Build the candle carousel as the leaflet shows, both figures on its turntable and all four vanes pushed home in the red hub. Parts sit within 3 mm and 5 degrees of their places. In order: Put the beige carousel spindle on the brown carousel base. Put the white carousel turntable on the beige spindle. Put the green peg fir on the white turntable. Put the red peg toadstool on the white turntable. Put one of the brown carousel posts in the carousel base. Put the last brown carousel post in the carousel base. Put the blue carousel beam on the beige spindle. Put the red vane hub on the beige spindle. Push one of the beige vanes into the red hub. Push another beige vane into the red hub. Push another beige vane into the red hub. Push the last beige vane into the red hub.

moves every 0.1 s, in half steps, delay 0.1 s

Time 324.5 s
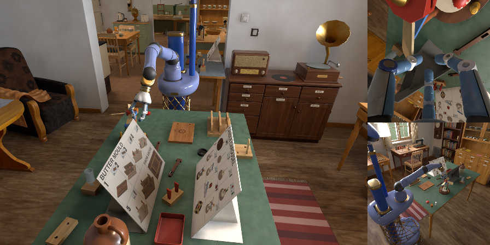C529 R439650528478588458597523496026t500479646i518510647m482510646e458581631

R480504478496502491500
R479504480496502491500
R487504486
hold
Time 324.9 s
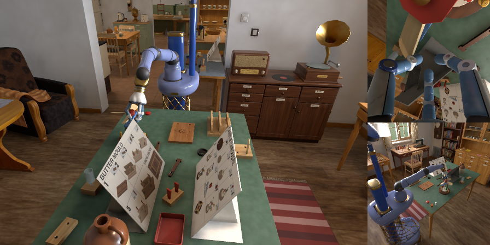C529 R435650524483588456599516494026t500479646i518510647m482510646e455587630

hold
R501502494
hold
hold
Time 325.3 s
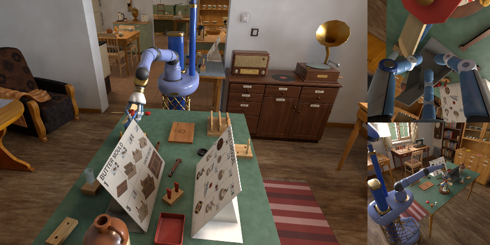C529 R435650524483588456599516494026t500479646i518510647m482510646e455587630

R505480494
R513456493500502500500t500504499i495497498m504498499
R538456497499502497500t500501500i499500500m501500500
R566470499500502496500t500504499i495497498m505497498
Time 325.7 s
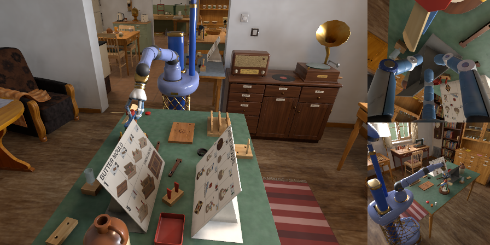C529 R437643524483588455599516493022t500481646i516509646m484510646e456585630

R592498501498502495500t500499501i502501501m499500501e498450521
R609528503497502492500
R614540506497502492500
R614542506497502492500
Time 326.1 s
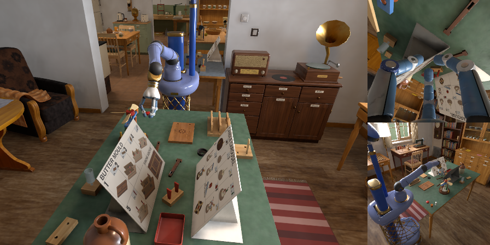C529 R458644526487588454599511491022t500480647i516510646m484509646e461578632

R614540506497500492500
R612540507497500492500
R610538506497502492500
R599536505499502493500
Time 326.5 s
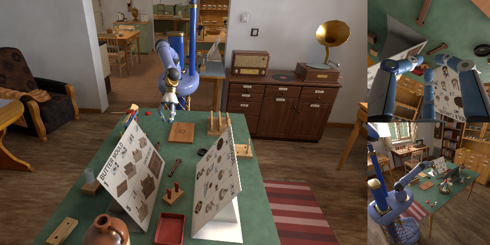C529 R482652528491587452599505490023t500480647i517510647m483509647e471576631

R578530502499500493500
R555522499
R530512498
hold
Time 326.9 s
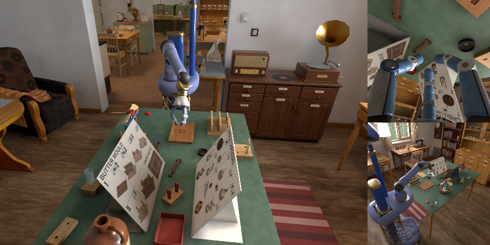C529 R497657529494587451599501489023t500480647i517510647m483509647e479577630

hold
hold
hold
B500503500
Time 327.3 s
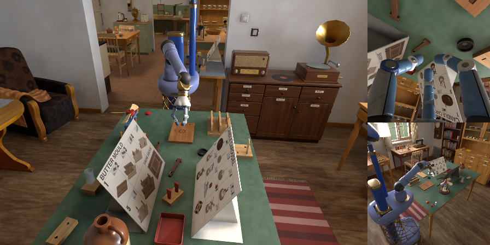C529 R498657530494587451599501490023t500480647i517510647m483509647e479577630

B500509500
R505504494500502500500 B500517500
B500523501
B500529501
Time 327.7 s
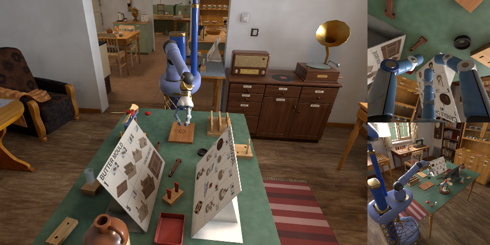C529 R503657529494587451599501489023t500480647i517510647m483509647e484577629

R500504496 B500535500
B500540500
B500544501
B500548501
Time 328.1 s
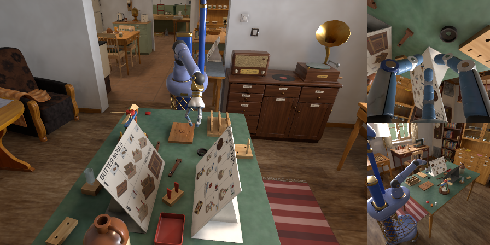C529 R520657528494587451599501489023t500480647i517510647m483509647e499577628

B500551500
B500553500
B500554501
B500554501
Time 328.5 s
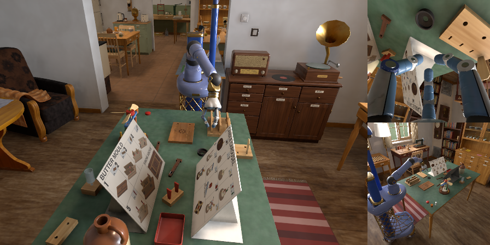C529 R543657526494587451599501489023t500480647i517510647m483509647e521577626

B500553500
B500551500
B500549501
B501548505
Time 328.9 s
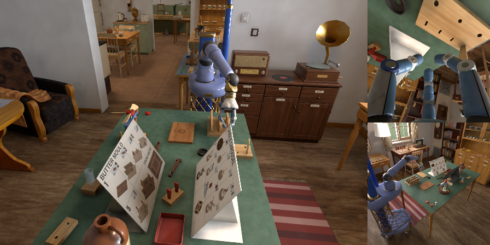C529 R567656525493587451599502489023t500480647i517510647m483509647e543577624

R483512484 B502541501
B503535499
B502530500
B501524501
